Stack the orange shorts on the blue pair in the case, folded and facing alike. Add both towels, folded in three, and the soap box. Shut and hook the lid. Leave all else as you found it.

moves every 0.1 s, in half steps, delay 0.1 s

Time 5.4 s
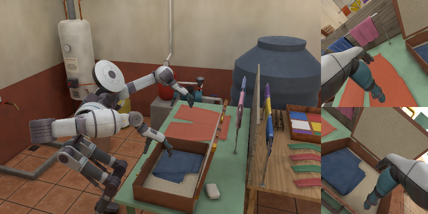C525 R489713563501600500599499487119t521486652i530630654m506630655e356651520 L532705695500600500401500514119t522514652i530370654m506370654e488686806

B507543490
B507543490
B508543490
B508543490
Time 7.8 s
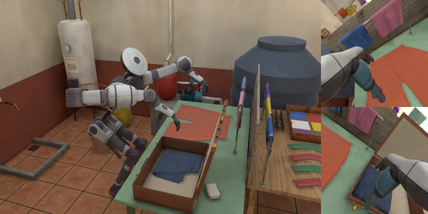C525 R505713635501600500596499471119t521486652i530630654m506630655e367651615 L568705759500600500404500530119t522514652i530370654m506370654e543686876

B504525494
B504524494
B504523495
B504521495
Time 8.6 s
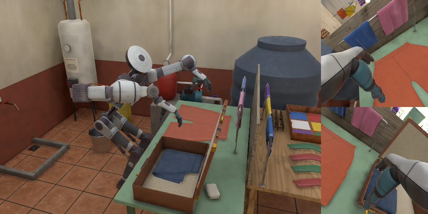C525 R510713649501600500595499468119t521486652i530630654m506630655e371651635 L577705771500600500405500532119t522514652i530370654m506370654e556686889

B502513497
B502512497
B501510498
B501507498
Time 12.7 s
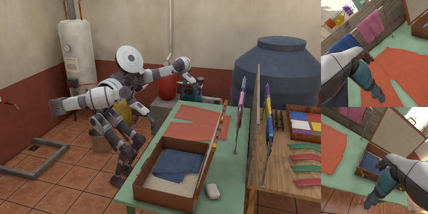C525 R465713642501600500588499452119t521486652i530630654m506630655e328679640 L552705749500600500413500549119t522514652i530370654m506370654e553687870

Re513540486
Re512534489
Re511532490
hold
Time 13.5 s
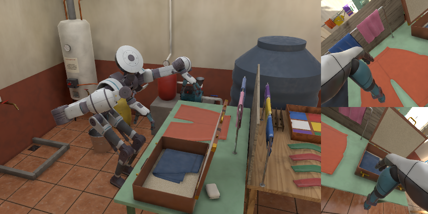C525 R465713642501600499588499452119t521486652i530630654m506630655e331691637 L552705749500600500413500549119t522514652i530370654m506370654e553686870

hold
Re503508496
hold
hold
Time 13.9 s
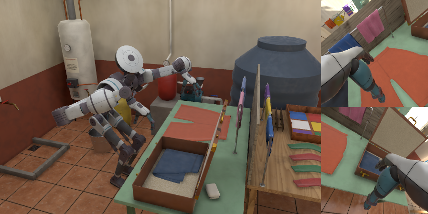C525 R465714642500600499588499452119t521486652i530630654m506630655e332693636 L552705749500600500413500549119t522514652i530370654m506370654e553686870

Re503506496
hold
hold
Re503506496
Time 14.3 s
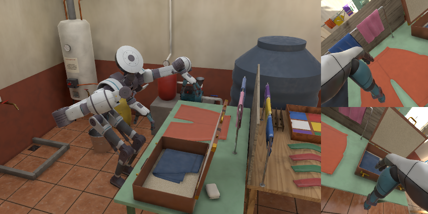C525 R465713642501600499588499452119t521486652i530630654m506630655e333694636 L552705749500600500413500549119t522514652i530370654m506370654e553687870

hold
hold
hold
Re501502497
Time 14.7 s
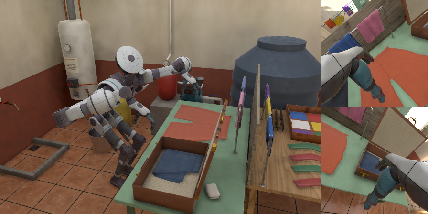C525 R465713642500600499588499452119t521486652i530630654m506630655e333695636 L552705749500600500413500549119t522514652i530370654m506370654e553687870

hold
hold
R500502500e499502498
hold
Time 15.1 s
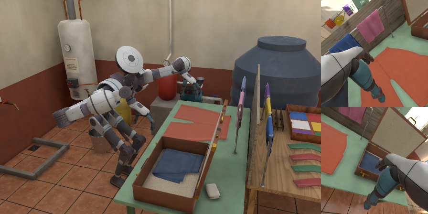C525 R465713642500600499588499452119t521486652i530630654m506630655e333696636 L552705749500600500413500549119t522514652i530370654m506370654e553687870

Re501502497
R505500504t500503501i500497501m500497500 L503500501t500497501i500503501m500503500
R514500518500498500500t500506501i500494501m500493500 L511502503t500494501i500506501m500507500
R526502534500496500500t500509501i500491501m500490500e534506482 L520506508500498500500t500491501i500509501m500510500
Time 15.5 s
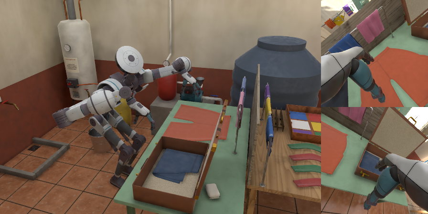C525 R465713642501600499588499452119t521487652i530629654m506630654e334696635 L552705749500600500413500549119t522513652i530371654m506370654e553687870

R539502549500494500500t500510501i500490500m500489500 L530508509t500490500i500510500m500511500
R549500560500492500500t500510500i500490500m500490500 L535510511500496500500t500490500i500510500m500511500
R557502570501492502500t500511500i500490500m500490500e576486472 L539514514500496500500t499489500i500510500m500511500e501508506
R561502574501492502500t500510500i500490500m500489500 L543512514500496500500t500489500i500510500m500510500e495510521
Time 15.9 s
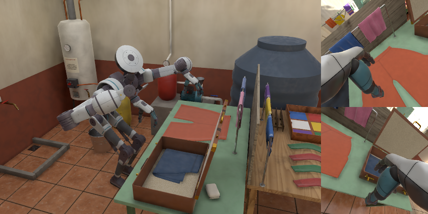C525 R473714653501600499590499456094t522501654i530615655m506615654e347700629 L559706751499600500412499547094t522499653i530385655m506385654e552688873

R567500589500490500500t500510500i500489500m500489500 L542512516500496500500t500489500i500511500m500510500
R579500608500488500500t500511500i500489500m500489500e621468469 L542512516499496498500t500489500i500511500m500511500
R581500609498488501500t500510500i500489500m500489500e627468472 L545512513499496498500t500489500i500511500m500511500
R569506590500488500500t500509500i500495500m500490500e612480485 L546518514500496500500t500490500i500505500m500510500
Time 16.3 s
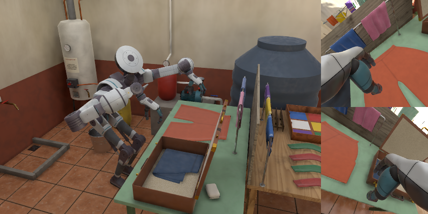C525 R483714665501600500592499460071t521512653i530603655m506603654e361696625 L566708754500600501411499545070t522488653i530397655m506397654e551690876

R555506575502490499500t500508500i500495500m500495500 L540516513500496500500t500498500i500505500m500505500
R550504575502490499500t500502500i500496500m500497500 L537512510499496498500t500498500i500504500m500503500
R551506577500492500500t500502500 L538516512499496498500t500502500i500501500m499500500
R552506579500492500500t500502500i500497500m500498500e598488501 L543518514499496498500t500495499i500503499m500503499
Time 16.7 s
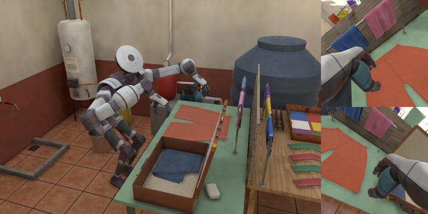C525 R497715685500600500595500468053t522521654i530594655m506594654e389693622 L576712756500600500409499542054t522480653i530406655m506406654e550692879

R552508579502490499500t500500499i500499500m500499500 L544520511500496500500t500499500i500501500m500501500
R548506579502490499500t500501500 L540518511500496500500
R545508578500490500500 L539516509499496498500t500494500i500505500m500502500
R542508580500492500500e596490520 L539518509499496498500t500499500i501500500m500499500
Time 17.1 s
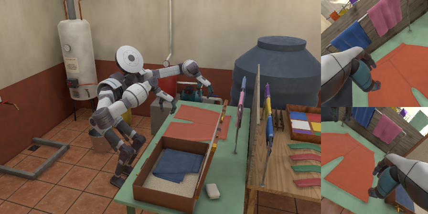C525 R507716700500600500596500474050t522522653i530593655m506593654e404691624 L584715759499600501408499540051t521479653i530407655m506407654e550694880

R542508582502492499500e591490523 L540520511500496500500i500499500m500499500
R540508581502490499500e588494526 L540520511500496500500
R536510583500490500500e590494530 L539522509499494498500t500501500
R533508582499492498500e587492534 L538520507
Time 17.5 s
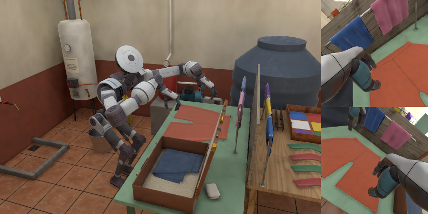C525 R515718716500600500598500480050t522522653i530593655m506593654e424690628 L592720761499600501407499537050t521477653i530407655m506407654e550696881

R532508583499492498500e584494535 L538520507499496498500
R528510585e584494540 L538520507500496500500
R528512585e588494547 L535522507500496500500
R528516585502498499500e582494550 L537524506499496498500
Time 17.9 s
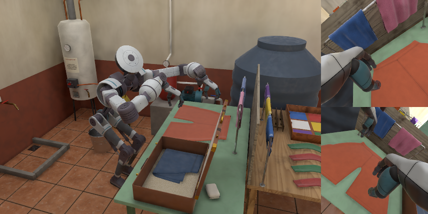C525 R522720734500600499599500485050t522522653i530593655m506593654e443688636 L600724762500600500406500534050t521477653i530407655m506407654e550698881

R528518585 L537522506
R528518585 L536520504
R525522584 L534524505
R527524583500498500500e573500561 L535526507
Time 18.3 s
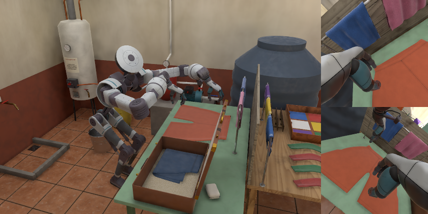C525 R529724754500600500599500486050t522522653i530593655m506593654e464688651 L609729763500600500405500532050t521477653i530407655m506407654e550701880

R527528583e568502562 L537526506
R528530585e567504569 L536526504
R528532585e565512568 L534524505
R527532583e560514568 L533528503
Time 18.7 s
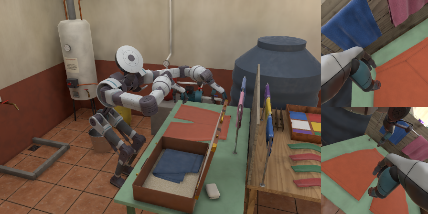C525 R535730771499600500599501487050t522522653i530593655m506593654e478688665 L616734764500600500405500532050t521477653i530407655m506407654e550703879

R526536581499498498500e556516568 L534532505
R527534583e552514570 L535530502500500500500
R525538584e550516575 L533530503
R525540584e547514577 L532532501
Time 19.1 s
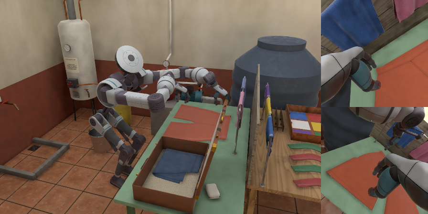C525 R540736786500600499599500487050t522522653i530593655m506593654e487691676 L623740765500600500405500532050t521477653i530407655m506407654e551705878

R527540583e542516577 L532532501
R527542583502498499500e538524573 L532534501
R525542582e535526576 L530534502
R523542578e531522572 L530534502
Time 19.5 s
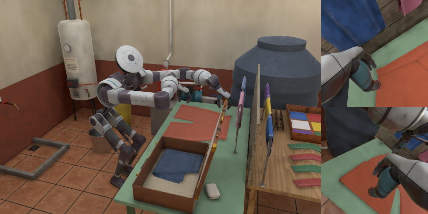C525 R546746806499600500599501488050t522522653i530593655m506593654e498696697 L630747765499600500405499532050t521477653i530407655m506407654e552708875

R523536574e526518572 L530528500
R519532562501498497500e520518560 L522524500
R513526547e514516545 L518520500
R510516528e509510529 L511512499
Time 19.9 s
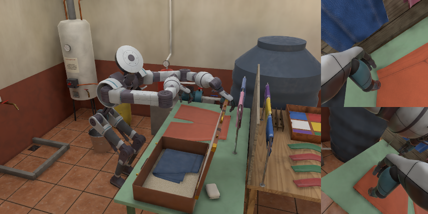C525 R550753820500600500599500489050t522523653i530593655m506593654e503699710 L636753765499600500405499532050t521477653i530407655m506407654e552710873

R505508513
L500500500
R499500498
L500500500
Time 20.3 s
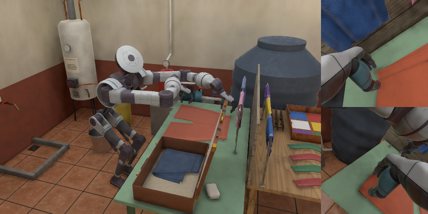C525 R551755823500600500599500489050t522522653i530593655m506593654e503700711 L637754765500600500405500532050t521477653i530407655m506407654e552710873

hold
hold
hold
L502498499
hold
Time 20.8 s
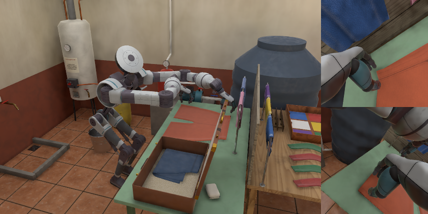C525 R551755823500600500599500489050t522522653i530593655m506593654e503700711 L637754765500600500405500532050t521477653i530407655m506407654e552710873

hold
hold
R500504500 L498504501
R502508499500502500500 L496508500
R502514499 L491514500
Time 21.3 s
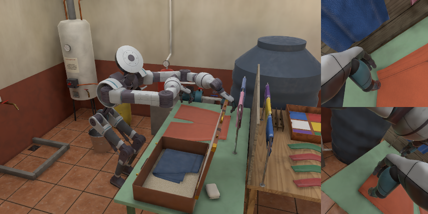C525 R551755823500600500599500489050t522522653i530593655m506593654e503700711 L637754765500600500405500532050t521477653i530407655m506407654e552710873

R502518499500502500500 L491518500
R502522499500504500500 L491522500e498502505
R502522499500504500500 L493522499
R502524499 L495524498
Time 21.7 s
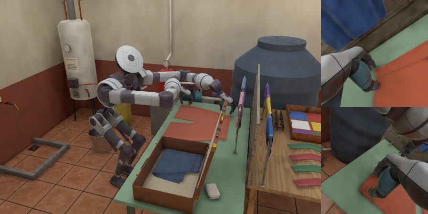C525 R551758823500600500599500487050t522522653i530593655m506593654e503702711 L635758765500600500405500532050t521477653i530407655m506407654e552711874

R501524497500502500500 L497524499
R499522498e500506500 L499524498
R500520500 L500520500
R500514500 L500516500
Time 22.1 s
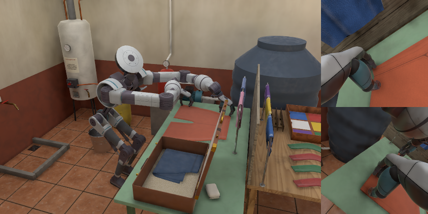C525 R552763822500600500599500485050t522523653i530593655m506593654e504705712 L634763765500600500405500532050t521477653i530407655m506407654e551713874

R500514500 L500510500
Ri500501500 L502508499
Rm500501501
Rt500501500
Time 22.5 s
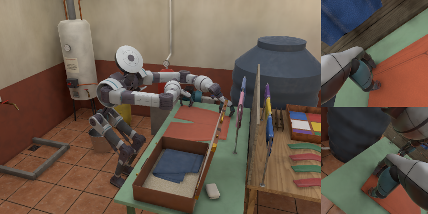C525 R552764822500600500599500485050t521522653i530593655m506593654e504705712 L634765765500600500405500532050t521477653i530407655m506407654e551714874

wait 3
Ri501500499m500501501
L503504501
hold
hold
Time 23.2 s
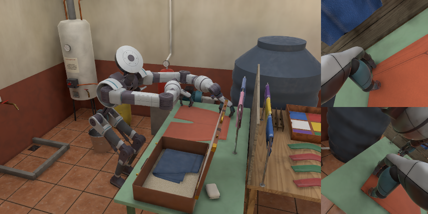C525 R552764822500600500599500485050t521522653i530593654m506593654e504705712 L634765765500600500405500532050t521477653i530407655m506407654e551714874

Ri499500500
Rm500502501
L501504502
R500512500 L501508502
L503510501
R500510500i500500501 L502512499
L502514499
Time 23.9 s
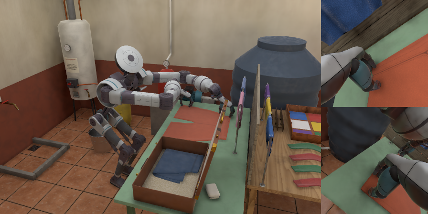C525 R552764823500600500599500485050t521523653i530593654m506593654e504705712 L634766765500600500405500532050t522477653i530407655m506407654e551714874

hold
hold
Rt500502500i500497500m500499501 Lt500499501i500502500m500501501
Rt500505500i500494500m500495500 Lt500495500i500505500m500505500
Ri500494500
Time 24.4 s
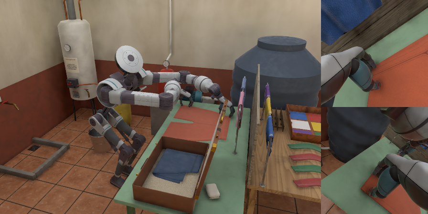C525 R551764823501600500599500485049t521523653i529592655m506593655e504705712 L634766765500600500405500532049t521477653i530408655m506407655e551715874

Rt500505500i500494500m500495500 L501514502t500495500i500505500m500506500
Rt500505500i500493500m500495500 Lt500495500i500506500m500505500
Ri500493500m500495500 Lt500495500m500505500
Rt500505500i500493499m500495500 Lt500499500i500506500m500505500
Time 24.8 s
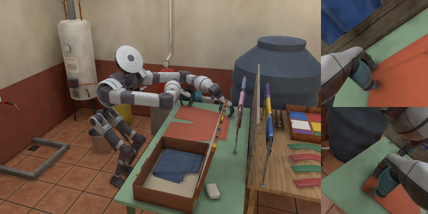C525 R551764823500600500599500485039t521527653i529586655m506588654e504705712 L634766765500600500405500532042t521475654i529413655m506414655e551714874

Rt501506500i500492499m500495500 Li500506500m500505500
Ri501493500m500495500 Li500506500m500505500
Rt501507500i501494500m500495500 L503514501i500506500m500505500
Rt501507500i500493500m500495500 Li500507500m500505500
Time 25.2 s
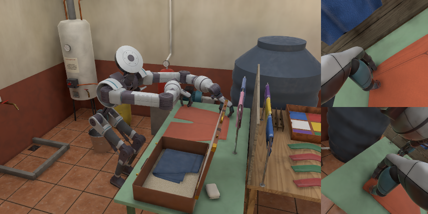C525 R551764822500600500599500485031t521530654i530579655m506583655e504705712 L634766765500600500405500532037t521476654i529419655m506420655e551714874

Rt500507499i500492499m500495500 Li500507500m500505500
Rt500507499i500491499m500494500 Li501507500m500506500
Rt500507500i500491499m500494500 Li501508500m500506500
Ri500492499m500494500 Li500508499m500506499
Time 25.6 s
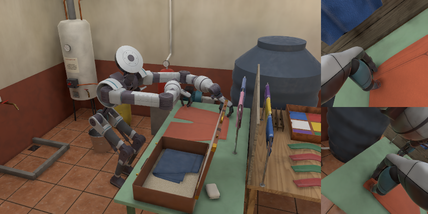C525 R552764822500600500599500485017t521537653i530572656m505577655e504705712 L634766765500600500405501532029t521477654i530426656m506427655e551714874

Rt501505500i500492499m500494500 Li500504499m500506500
Rt501507499i500492499m500494499 Li500501499m500505500
Rt501503499i500492498m500494499 Lm500505500
Rt501508498m501497499 Lm500506500
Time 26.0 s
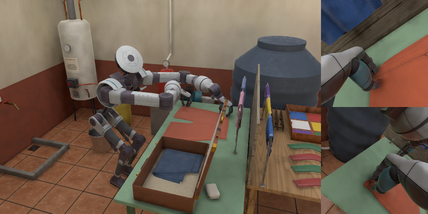C525 R551764822500600500599500485008t521541654i530567656m505572655e504705712 L634766765500600500405500532025t521476654i530430655m506433655e551715874

Rt502518495i499487495m501494498 Lm500505500
Rt503528490i499482492m501492496 Lt501488499i500503499m500501499
Rt504530488i499480490m500490495 Lt502475495i499511496m501504497
Ri498479490 Lt503465491i499518493m501507495
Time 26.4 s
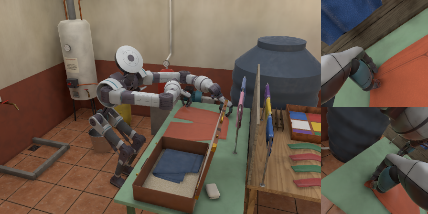C525 R552764822501600500599499485001t521545653i531564655m506570654e504705712 L634766765500600500405500532020t520475654i530431654m506437654e551714874

Lt504464490i499518493m501509496
hold
Li500511496m500506498
Lt504474491i500513495m500507497
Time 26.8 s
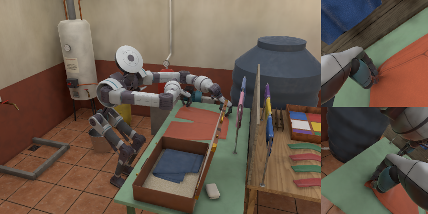C525 R552764822501600500599499485001t521546652i531565655m505570654e503705712 L634766765499600500405499532000t521461652i529441651m507442652e551715874

Lt504473491i500514495
Lt504472490i499514494
Lt504471490
Lt504471490i496513494
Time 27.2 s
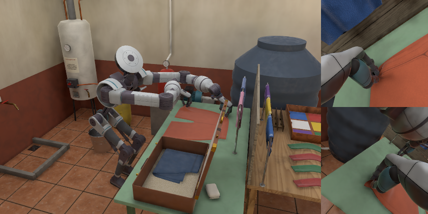C525 R552764822501600500599499485001t521546652i531565655m505570654e503705712 L634766765500600500405500532000t518460652i528443652m506444652e551715874

Li501515493
hold
R501502502 L504506500t506471490i501516493
R500492500 L504498500
R499476498501502502500 L502484499502500499500
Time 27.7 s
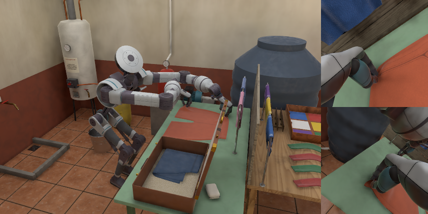C525 R552763822501600500599499485000t521546652i531565655m505570654e503705711 L634766765500600500405500532000t518459652i528443653m506445652e551714874

R496458497503502501500e499478494 L501472497504500498500t506471490i501517492e503482496
R495446494504502500500e496472488 L498460492e505478493
R493440490504502500500e496472484 L499456489504500498500e505478488
R492440484504502500500e493476479 L498456488505500497500
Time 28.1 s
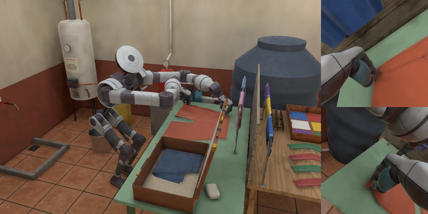C525 R552756821501600502599500484000t521546652i531565655m505569653e503701710 L634761765500600502405500532000t518455652i528446652m506445651e552712874

R491440478504502500500e491460473 L497460486505500497500i500514493
R490442472504504500500e486432469 L495462482504500498500
R487442471506504499500e482434462 L493464479504500498500
R487446466e479436459 L494462476505500497500
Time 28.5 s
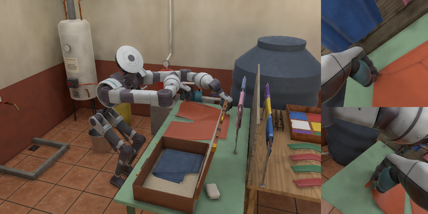C525 R550743816502600505598499482000t521546652i531565655m505569653e500689702 L633752761501600505405500532000t518455652i529446652m506445652e554707869

R487450462505502502500e474436455 L493464474505500497500
R487452457505504502500e472448451 L495468473506500499500
R484454456505504502500e474474450 L492470472506500499500
R483458455504502500500m501492497e474486450 L491470471505500497500
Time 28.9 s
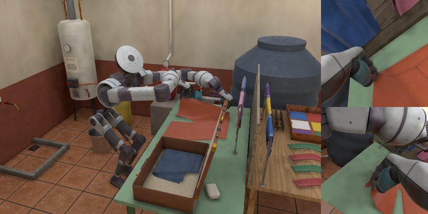C525 R547733808502600509598499480000t521546652i531565655m505569653e495679693 L632745757503600509405500532000t518454652i530446652m506444652e555704864

R482462453504502500500e471488449 L491474469505500497500e502486483
R483464450504502500500t504528489e471488448 L491474466505500497500e508488464
R482468448504502500500i498478491m501492496e469492449 L491478466506500499500
R483468450504502500500 L491476466
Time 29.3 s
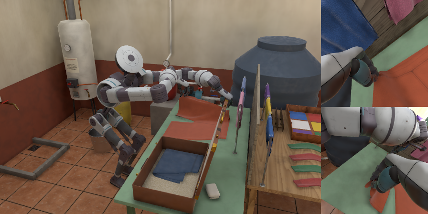C525 R544726799503599512598499479000t521546652i531565655m505568654e490677685 L630741751504599512405500532000t518454652i530446652m506444652e556702859

R483474455504502500500t504529488i498477490m501491496 L491482471504500498500
R488482464503502501500i500477490 L492486477504500498500
R492486472503502501500 L495490482504500498500
R493492483m501491496 L499494489
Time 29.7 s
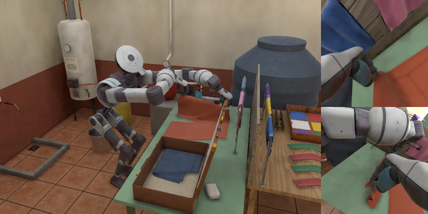C525 R541720790504599515597499477000t521546653i530564655m506568654e484677675 L628737745505599515405500532000t518454652i530446652m506444652e557700853

hold
Ri499477490 L500498500
Rt505531488
hold
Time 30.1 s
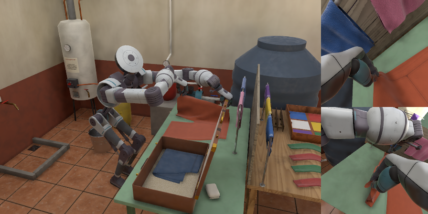C525 R540719788504599516597499477000t521545653i530563655m506568654e483677673 L627736744505599515405500532000t518454652i530446652m506444652e558699851

hold
Rt504532487i498477490m501490496
hold
hold
Rm500490495
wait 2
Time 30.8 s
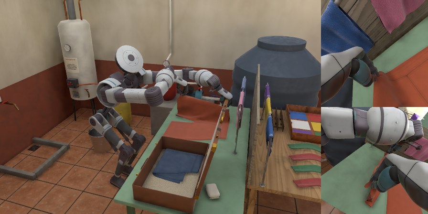C525 R540719788504599516597500477000t520545653i529563655m506567654e483677673 L627736744505599515405500532000t518454652i530446652m506444652e558699851

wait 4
R497496490 L499496494
R493490479503502501500 L498492488502500499500
R488484464504502500500e473498465 L494488480504500498500
R483480455506502499500e464498456 L492488472505500497500
